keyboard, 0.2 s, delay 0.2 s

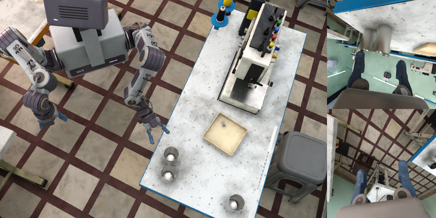R -392 1055 439, 0 100 0, 93 0 37, 72. L 14 1307 474, 49 55 -68, 81 1 59, 72. Camera 1429, 2 90 43, 100 -2 0

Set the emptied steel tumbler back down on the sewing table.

L> a1 r5 w2
